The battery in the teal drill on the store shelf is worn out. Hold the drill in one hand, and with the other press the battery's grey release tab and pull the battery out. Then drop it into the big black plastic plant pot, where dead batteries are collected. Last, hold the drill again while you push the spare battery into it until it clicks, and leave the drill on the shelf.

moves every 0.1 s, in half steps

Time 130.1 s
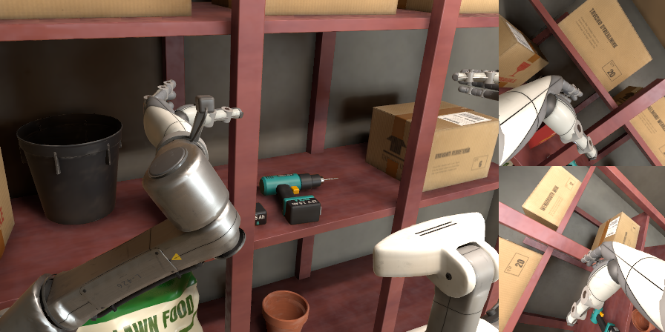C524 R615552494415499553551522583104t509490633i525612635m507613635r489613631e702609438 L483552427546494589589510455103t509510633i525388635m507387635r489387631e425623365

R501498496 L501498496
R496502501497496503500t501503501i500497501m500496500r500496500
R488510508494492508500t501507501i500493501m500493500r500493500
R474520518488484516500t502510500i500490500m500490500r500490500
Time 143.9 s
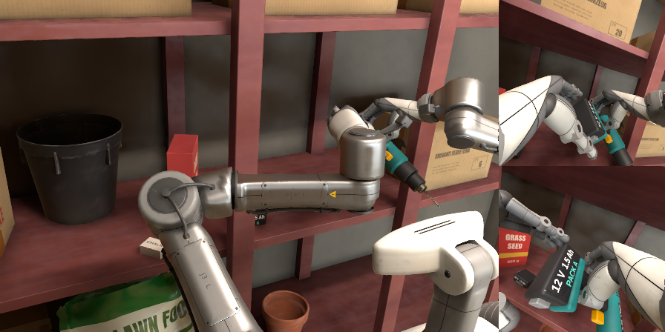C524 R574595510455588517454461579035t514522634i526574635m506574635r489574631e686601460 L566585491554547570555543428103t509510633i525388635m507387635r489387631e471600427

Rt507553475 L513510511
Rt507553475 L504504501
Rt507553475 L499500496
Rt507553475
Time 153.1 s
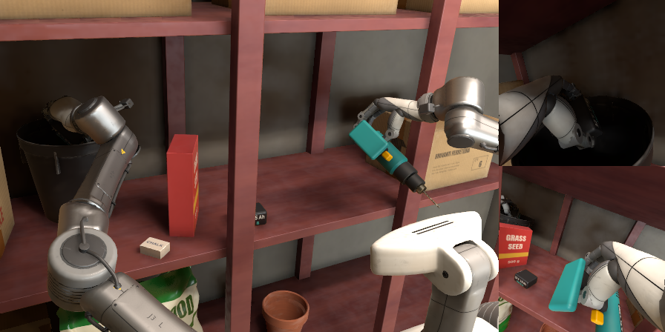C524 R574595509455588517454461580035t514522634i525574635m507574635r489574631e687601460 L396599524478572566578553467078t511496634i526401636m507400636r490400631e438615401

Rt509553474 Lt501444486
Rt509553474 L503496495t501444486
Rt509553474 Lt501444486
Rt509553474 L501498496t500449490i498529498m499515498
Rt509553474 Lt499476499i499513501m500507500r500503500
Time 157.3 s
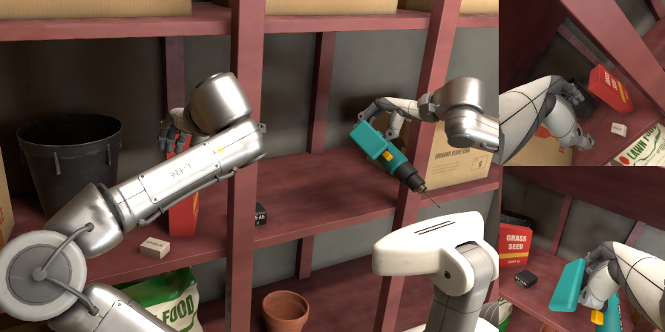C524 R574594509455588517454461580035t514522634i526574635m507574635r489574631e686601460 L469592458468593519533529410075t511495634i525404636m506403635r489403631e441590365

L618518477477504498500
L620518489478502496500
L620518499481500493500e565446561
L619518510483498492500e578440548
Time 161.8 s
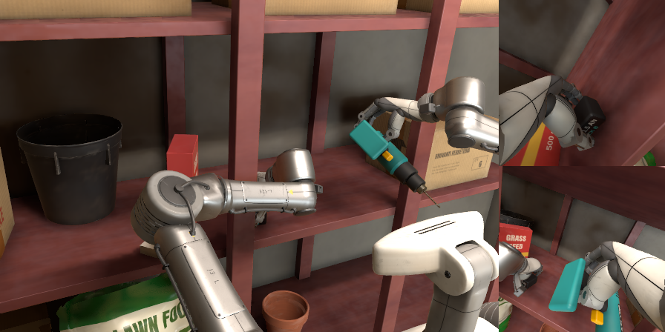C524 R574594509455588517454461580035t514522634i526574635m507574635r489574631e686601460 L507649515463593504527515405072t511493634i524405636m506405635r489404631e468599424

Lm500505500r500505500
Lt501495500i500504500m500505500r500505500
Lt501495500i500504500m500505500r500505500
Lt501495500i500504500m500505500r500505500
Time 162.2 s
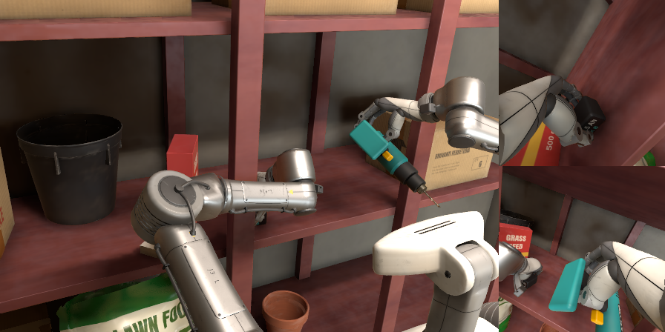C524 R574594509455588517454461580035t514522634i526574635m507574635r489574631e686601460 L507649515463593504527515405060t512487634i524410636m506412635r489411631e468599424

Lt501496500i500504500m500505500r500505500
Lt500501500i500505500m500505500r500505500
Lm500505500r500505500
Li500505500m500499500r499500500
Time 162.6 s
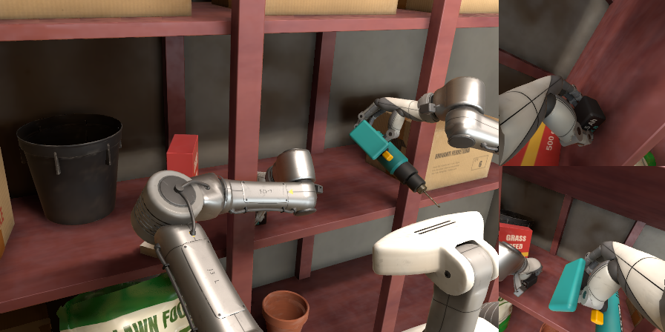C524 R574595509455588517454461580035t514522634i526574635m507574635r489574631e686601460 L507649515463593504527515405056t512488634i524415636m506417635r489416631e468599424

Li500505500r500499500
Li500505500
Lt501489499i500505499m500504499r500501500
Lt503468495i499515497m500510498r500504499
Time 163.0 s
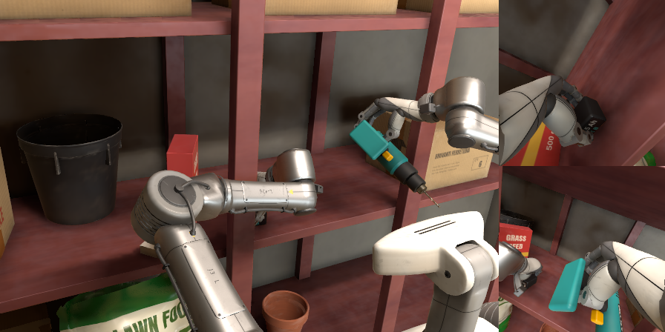C524 R574595509455588517454461580035t514522634i526574635m507574635r489574631e686601460 L507649515463593504527515405053t513486634i525418636m506416635r489415631e468599424

Lt505451485i498526492m500515496r500507499
Lt506448482i498530491m500515496r500508499
L498490494t506447481i498532490m500518496
L500476494t506448481r500508499
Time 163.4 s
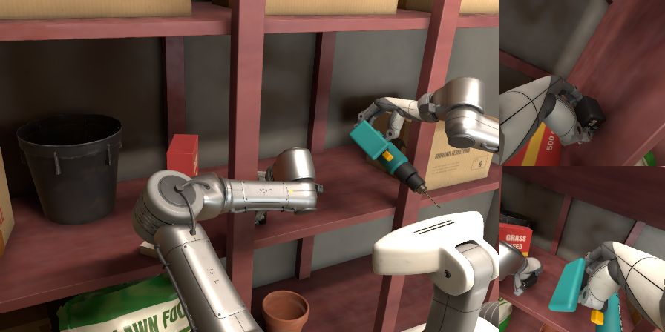C524 R574595509455588517454461580035t514522634i526574635m507574635r489574631e686601460 L507649515463593504527515405050t513484634i526419635m507418635r489417631e468599424

L506452490501496498500t506447480
L512428484503492495500t506446479m499516495r500508499
L527412471501486489500t506446479
L544408456501476483500t506446479e541452490
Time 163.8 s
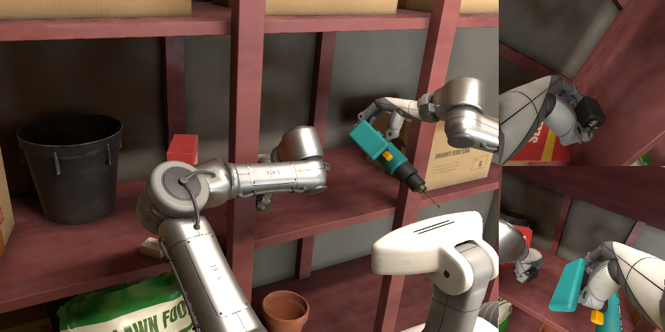C524 R574595509455588517454461580035t514522634i526574635m507574635r489574631e686601460 L511634511469595502535514407049t513485634i526419635m507418635r489417632e471594422

L561414445502466477500t506446479e549450490
L573426436502460470500t506446479e552454493
L573438436501456468500t506446479e550462494
L568444439501456466500t506446479e547462489
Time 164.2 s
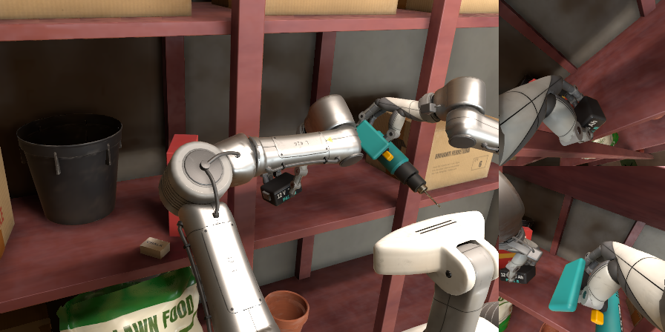C524 R574594509455588517454461580035t514522634i526574635m507574635r489574631e686601460 L526620499490599497563504422049t513485634i526419635m507418635r489417632e481584419

L557448446502456462500t506446479e545454477
L548448455503458460500t506446479e536458473
L536448465503458460500t506446479i496531490
L524448476503460460500t507446479
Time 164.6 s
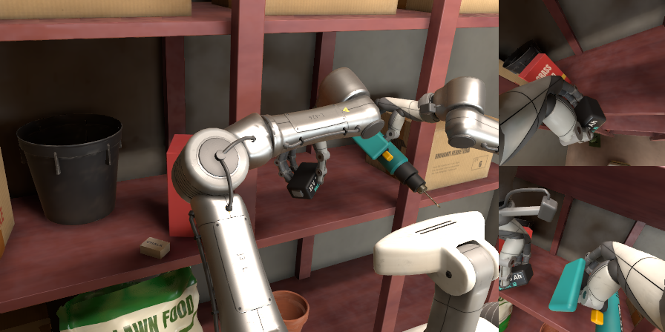C524 R574594509455588517454461580035t514522634i526574635m507574635r489574631e686601460 L537610491519598501582484445049t513485634i526419635m507418635r489417632e487575413

L518446482505462459500t507446479
L515440479505460459500t507446479
L517434472504458462500t507446479
L521428463503456466500t506446479
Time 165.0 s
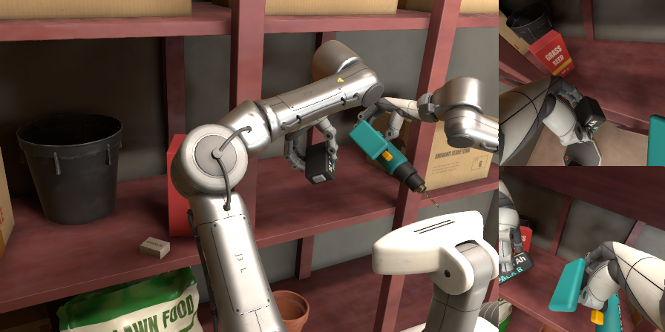C524 R574595510455588517454461580035t514522634i526574635m507574635r489574631e686601460 L541600489542590511587463466049t513484634i525419635m506418635r489417632e487572409

L523424458503454468500t506446479
L527420457501454468500t506446479e527472470
L535430469501454468500t506446479e538474479
L550446492501456468500t506446479e549482497
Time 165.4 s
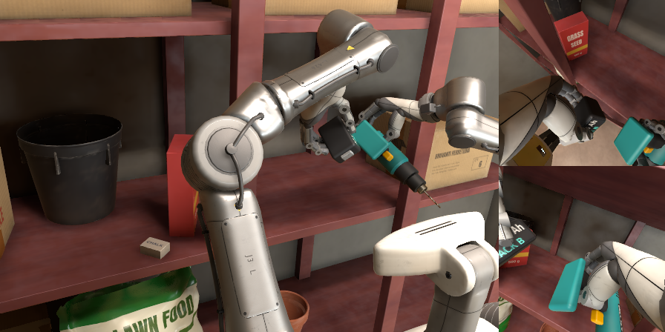C524 R574594509455588517454461579035t514522634i526574635m507574635r489574631e686601460 L549582482556576532581441498049t513484634i525419635m506418635r489417632e492566403

L556472515501466475500t506446479e555492518
L553498533500478485500t506447479
L541514534500490494500t506447479
L526514526t506447479
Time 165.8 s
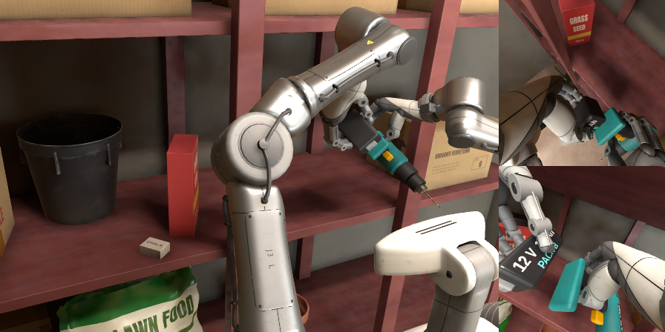C524 R574595510455588517454461580035t514522634i526574635m507574635r489574631e686601460 L560582489558571540574434509049t513484634i525419635m506418635r489417632e502566406

L511508509t506447479
L501502498t506447479
Lt506447479
Lt506447479
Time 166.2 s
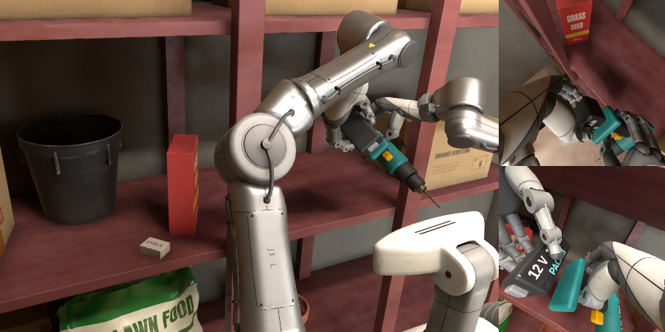C524 R574594509455588517454461579035t514522634i526574635m507574635r489574631e686601460 L561583491558571540574434509049t513484634i525419635m506418635r489417632e504567408

Lt506447479
L499498496t506447479
Lt506447479
L498496494t506447479
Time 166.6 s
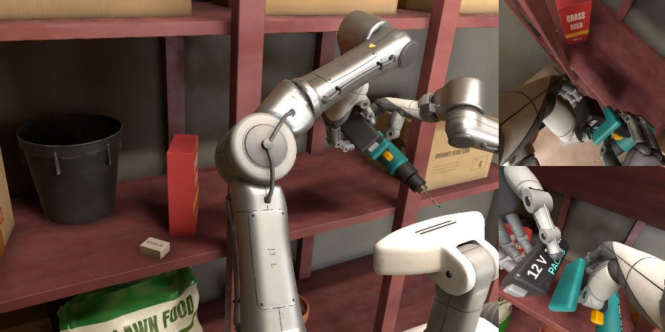C524 R574595510455588517454461580035t514522634i526574635m507574635r489574631e686601460 L562583491558571540574434509049t513484634i525419635m506418635r489417632e504567408

Lt506447479
Lt506447479
Lt506447479
L500498494t506447479
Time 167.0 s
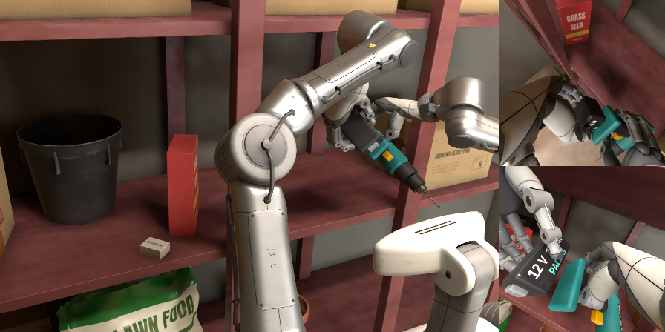C524 R574594509455588517454461580035t514522634i526574635m507574635r489574631e686601460 L561583491558571540574434509049t513484634i525419635m506418635r489417632e504567408

Rt512554473i496473490m499485493r500494499 L501500496499500498500t506447479
L505506503498500494500t506447479
L509510510498500492500t506447479
L509508508t506447479
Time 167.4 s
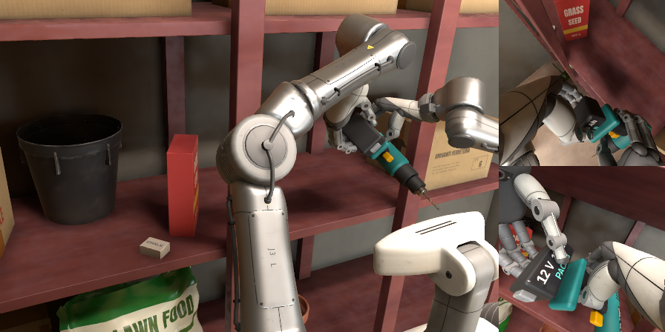C524 R574594509455588517454461580035t514522634i522574635m506574635r489573632e686601460 L563585493561569539572431510049t513484634i525419635m506418635r489417632e504568410

L505504503501500498500t506447479
Lt506447479
Lt506447479
Lt506447479
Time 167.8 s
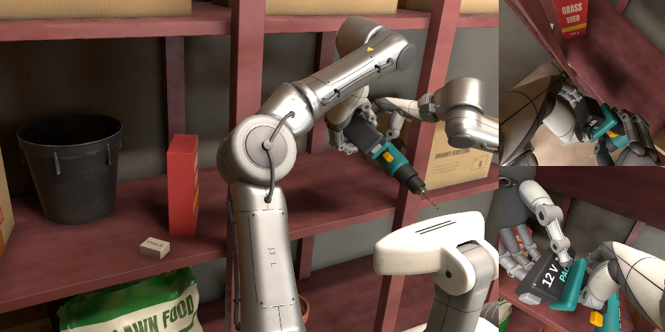C524 R574594509455588517454461580035t514522634i522574635m506574635r489573632e686601460 L564586494561569539572431509049t513484634i525419635m506418635r489417632e504568411

Lt506447479r501508498
Lt506447479
Lt506447479
Lt506447479
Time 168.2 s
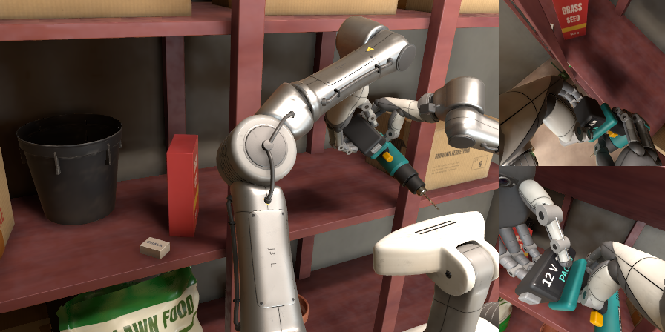C524 R574595509455588517454461580035t514522634i522574635m506574635r489573632e686601460 L564586494561569539572431509049t513484634i525419635m506418635r489417631e504568411

Lt506447479
L498496492t506447479
Lt506447479
Rt511553473i500473491r500493499 Lt506447479
L499496496498502501500t506447480
L498494501497506503500t506447480
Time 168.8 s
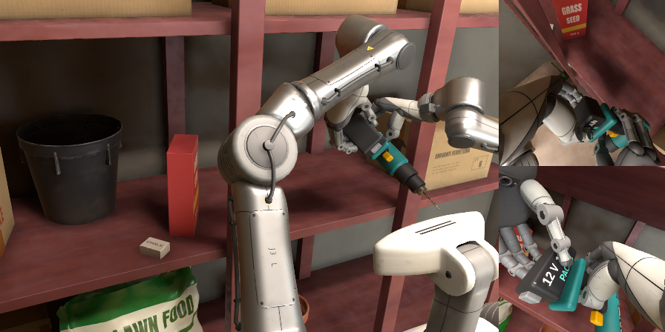C524 R574594509455588517454461580035t514522634i525574635m506574635r489573632e686601460 L564585494561569538572431509049t513484634i525419635m506418635r489417631e505568411

L499496504497506503500t506447479
Rr500492498 L501500504499504502500t506447479
L504502501t506447479i497531491
L506504500t506447480
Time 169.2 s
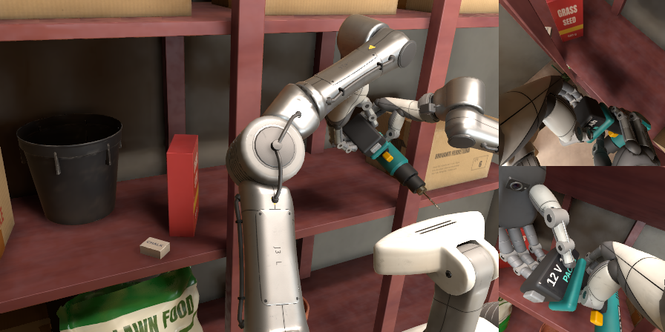C524 R574595510455588517454461580035t514522634i525574635m506574635r489573632e686601460 L565586496561571535574433508049t513484634i525419635m506418635r489417631e508569413

L507504504t506447480
L509508508t506447479m500517495
L512512511t506447479
Rt507552476i497471489m500486494r500490497 L516514512t506447479r500507499
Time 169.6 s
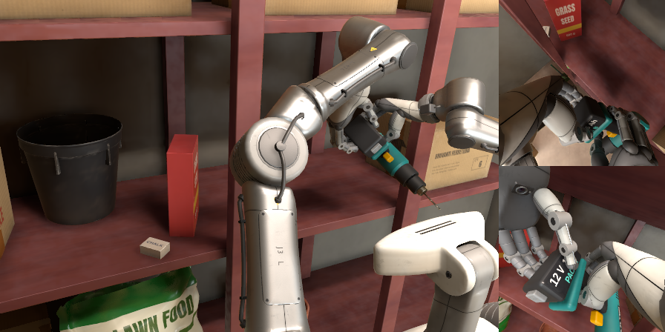C524 R575595510455588517454461580035t514522634i524574635m506574635r489573632e687601460 L566587498561571535574433508049t513484634i525418636m507418635r489417631e509570415

Rt507552476 L518514513t506447479
Rt507552476 L518516513t506447480m499517496r499507499
Rt507552476 L515514510t506447480
Rt507552476 Lt506447480
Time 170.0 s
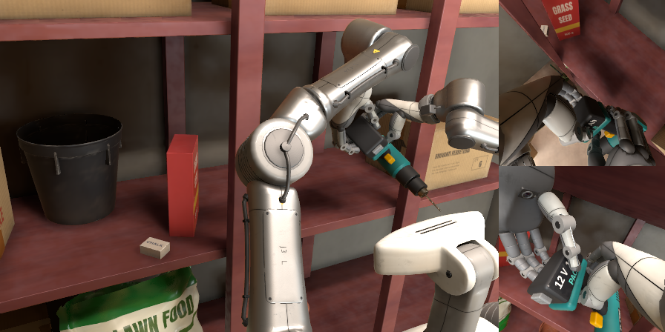C524 R575596511455588516454461580036t514522634i522574635m506573635r489572632e687602460 L567588500561571535574433508049t513484634i524418636m506417635r488417631e511571416

Rt507552476 L508508500t506447480
Rt507552476 L502500491t506447480
Rt507552476 L496494485t506447480
Rt507553476 L490490478t506447479i498531490
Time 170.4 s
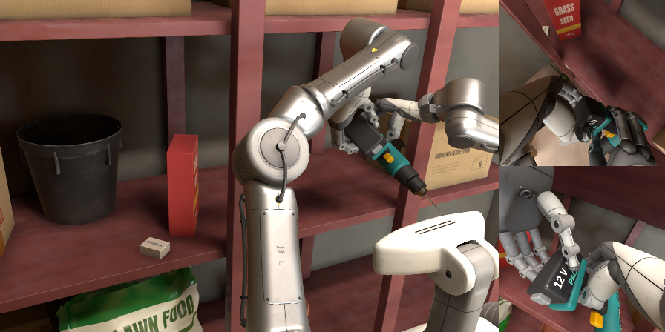C524 R574595510455588517453461579035t514522634i522574635m507573635r489572632e687601460 L566587498561571535574433508049t513484634i524418636m506418635r488417631e510571415

Rt507553476m499486495 L488488479t506447479
Rt507553476 Lt506447479
Rt507553476 L495494489t506447479
Rt507553476 Lt506447479
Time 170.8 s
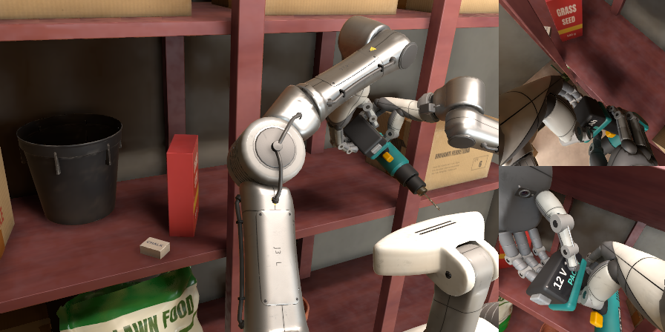C524 R574594509455588517454461579035t514522634i523574635m506573635r489572632e686601460 L565587497561571536574433508049t513484634i525418635m506418635r488417631e508570414

Rt507553476i499472489 Lt506447479
Rt507553476 L495496491t503468493i499518496m500509498r500504500
Rt507553476 Lt500497500i500502500m500501500r500501500e506498498
Rt507553476 Lt500501500i500499500m500499500r500499500
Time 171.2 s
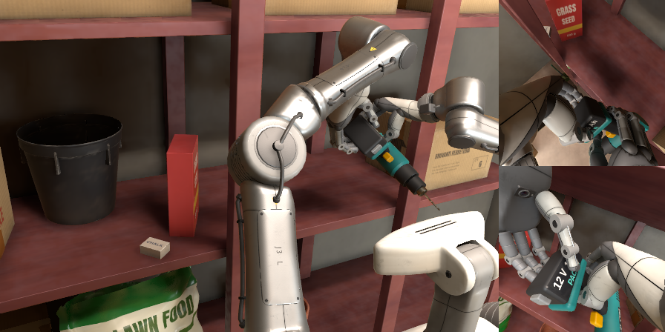C524 R574594509455588517454461579035t514521634i523573635m506573635r489572632e686601460 L565587497561571536574433508051t513485634i525418636m506417635r488416631e508570414

Rt507553476
Rt507553476 Lt500499500i500499500m500499500r500499500
Rt507553476 Lt500500499i500499500m500499500r500499500
Rt507553476 Lt500503499i499496500m500496500r500496500
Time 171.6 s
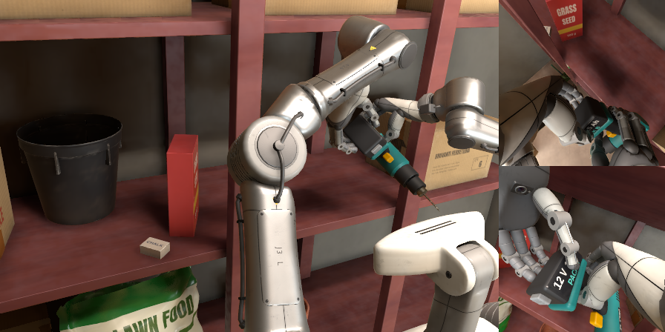C524 R574595509455588517454461579035t514522634i522574635m506573635r489572632e686601460 L565586496561571536573433508055t512487634i525416636m506415635r488415631e508569413

Rt507553476 Lt499506499i499492499m500492499r500492500
Rt507553476 Lt499506500i500490500m500490500r500489500
Rt507553476 Lm500492500
Rt507553476 Lt500501501i500497500m500497500
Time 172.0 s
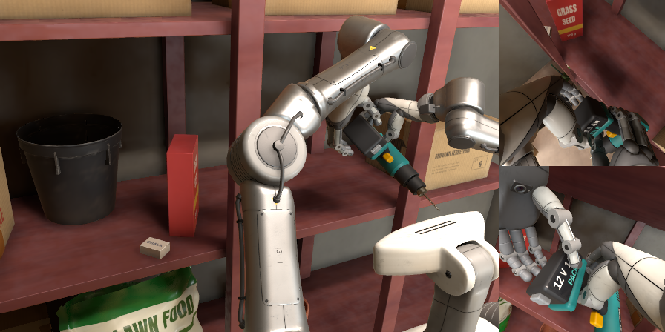C524 R574595509455588517454461579035t514522634i522574635m506573635r489572632e686601460 L565586496561571536573433508072t512493633i525405636m506405635r488404631e508569413

Rt507553476 Lt500499501i500501500r501500500
Rt507553476 L495494491m500502500r500502500
Rt507553476 L489488484r500503500
Rt507553476 L478476473
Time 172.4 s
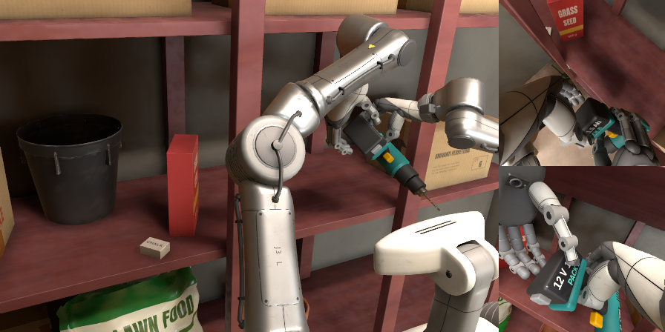C524 R574595509455588517454461579035t514522634i522574635m506573635r489572632e686601460 L564585495561571536573433508069t512492634i525407636m506406635r489406631e507569413

Rt507553476 L466464462m500501500
Rt507553476 L458456454
Rt507553476 L453452453
Rt507553476 L459458458
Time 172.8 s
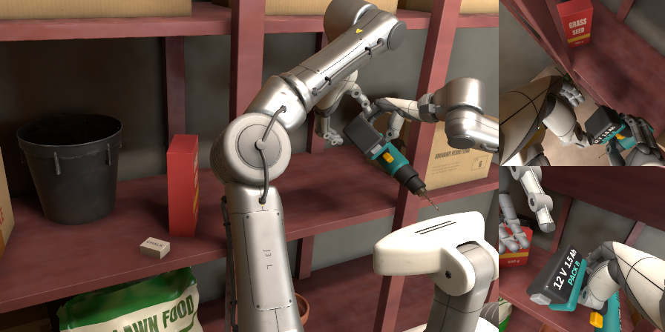C524 R574595509455588517454460579035t514522634i522574635m506573635r489572632e686601460 L555576487561571536573432508069t512492634i525407636m506407635r489406631e502566407

Rt507553476 L470468469
Rt507553476 L484482480
Rt507553476 L493490490
Rt507553476
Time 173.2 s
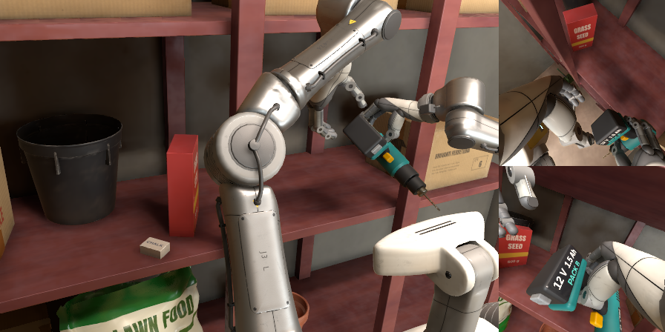C524 R574595509455588517454460579035t514522634i522574635m506573635r489572632e686601460 L552573485561571536573433508069t512492634i525407636m506407635r489406631e500565405

Rt507553476
Rt507553476
Rt507553476
Rt507553476
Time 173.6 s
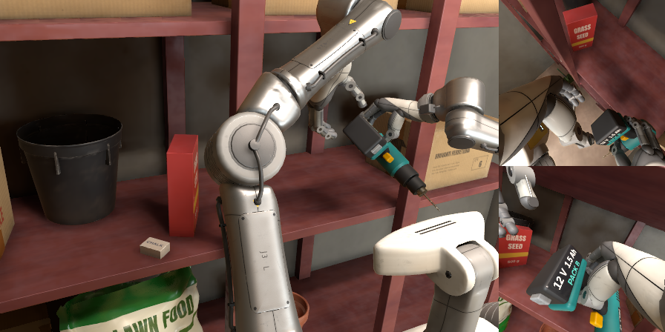C524 R574595509455588517454460579035t514522634i522574635m506573635r489572632e686601460 L552573485561571536573433508069t512492634i525407636m506407635r489406631e500565404

Rt507553476 L497498490
Rt507553476
Rt507553476
Rt507553476
Rt507553476
Rt507553476
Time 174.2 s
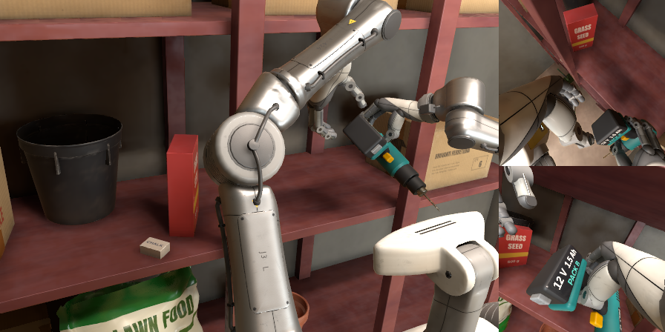C524 R574595509455588517454460579035t514522634i522574635m506573635r489572632e686601460 L552573484561571536573433508069t512492634i525407636m506407635r489406631e499565404

R493498496502496493500t507553476
R482506501503488489500t507553476
R465518510508478483500t507553476
R451532518510468476500t507553476 L496498495
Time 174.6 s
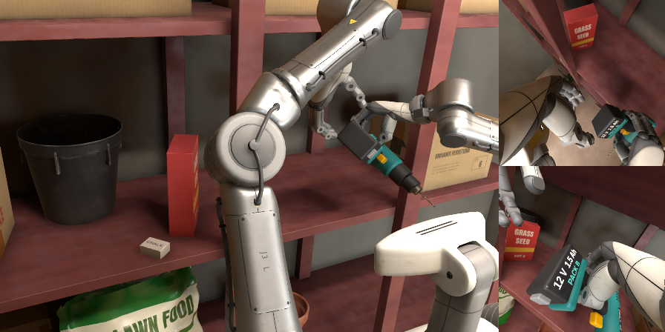C524 R569599511460590515442462572035t514522634i522574635m506573635r489572632e684600462 L552573484561571536573433508069t512492634i525407636m506407635r489406631e499565404

R440544521513460473500t507553476
R434552523515458473500t507553476
R434558525517456472500t507553476e446494543
R438560524518456474500t507553476e442496544
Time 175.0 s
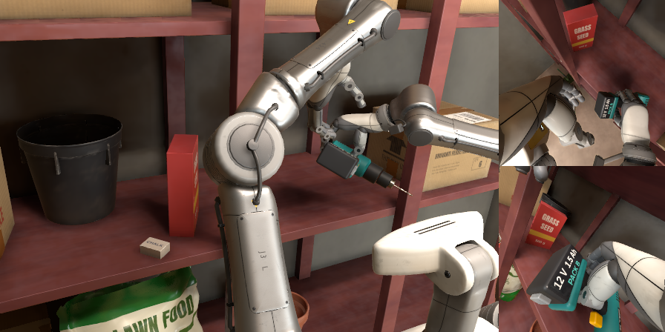C524 R556612518472595514417469546035t514522634i522574635m506573635r489572632e673598471 L551573484561571536573433508069t512492634i525407636m506407635r489406631e499565404

R441554521520456474500t507553476e438498545
R443544518520456474500t507553476e430500545
R443534518520456476500t507553476e425504544
R443528518520456476500t507553476e422504541
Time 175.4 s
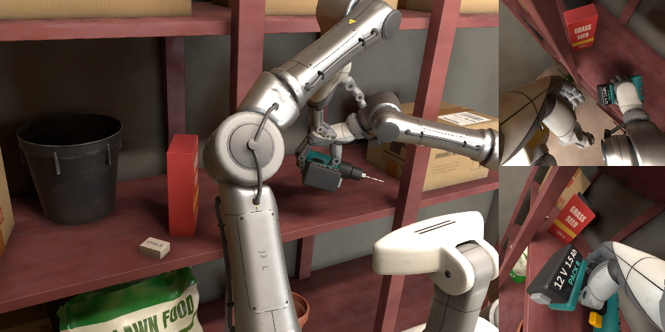C524 R545623524483597518403480514035t514522634i522574635m506573635r489572632e660599481 L552573484561571536573433508069t512492634i525407636m506407635r489406631e499565404

R443530518522454475500t507553476e419506538
R446538515522456475500t507553475e419512536
R454558513521462479500t507553475e435524533
R465578510518470484500t507553475e454530530
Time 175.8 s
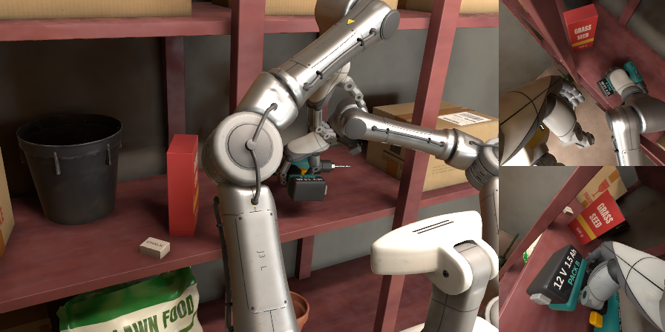C524 R534635529491596526402495483035t514522634i522574635m506573635r489572632e644602489 L551573484561571536573432508069t512492634i525407636m506407635r489406631e500565404

R480576504514482490500t507553475e475528522
R493558498509492493500t507553475m500486494e489522513
R500536494t507553475e496514507
R500520492506498498500t507553475e497510505
